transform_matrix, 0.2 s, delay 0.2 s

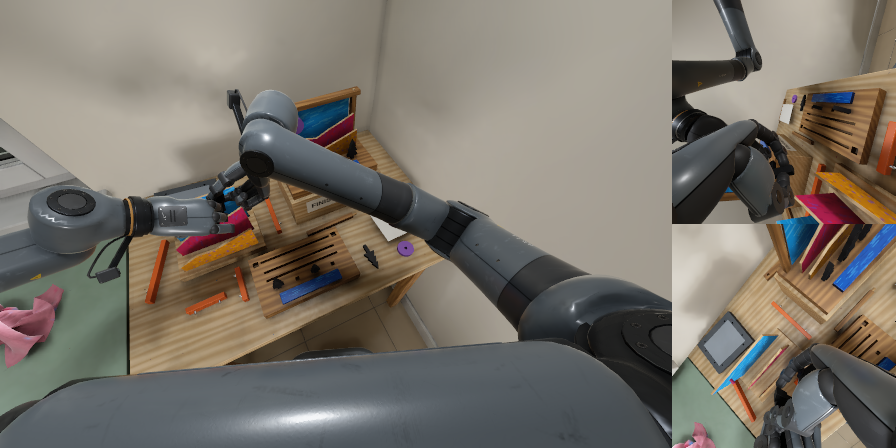R 455 206 239, -27 86 -43, 36 -32 -88, 13, tips 17 26 124, 25 67 125, 6 44 75, -13 40 67. L 420 225 194, 53 -7 -84, 2 100 -6, 0, tips 17 -34 108, 25 -55 109, 6 -45 64, -14 -43 57. Base. Head -4 57. Camera 119 -5 639, 54 -4 -84, -8 -100 0
right matrix: 0.892 0.363 -0.269 0.455 0.390 -0.318 0.864 0.206 0.228 -0.876 -0.425 0.239; gripper: 0.013; thumb: 0.017 0.026 0.124; index: 0.025 0.067 0.125; middle: 0.006 0.044 0.075; ring: -0.013 0.040 0.067
left matrix: -0.845 0.024 0.534 0.420 -0.014 0.998 -0.067 0.225 -0.534 -0.064 -0.843 0.194; gripper: 0.000; thumb: 0.017 -0.034 0.108; index: 0.025 -0.055 0.109; middle: 0.006 -0.045 0.064; ring: -0.014 -0.043 0.057
base: 0.000 0.000 0.000
head: -0.076 1.003

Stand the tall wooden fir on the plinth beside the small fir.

right matrix: 0.892 0.363 -0.269 0.455 0.390 -0.319 0.864 0.206 0.228 -0.876 -0.426 0.238; gripper: 0.003; thumb: 0.017 0.033 0.124; index: 0.025 0.059 0.125; middle: 0.006 0.043 0.074
left matrix: -0.845 0.024 0.534 0.420 -0.014 0.998 -0.067 0.226 -0.534 -0.064 -0.843 0.194; thumb: 0.018 -0.039 0.106; index: 0.024 -0.050 0.107; ring: -0.013 -0.043 0.057
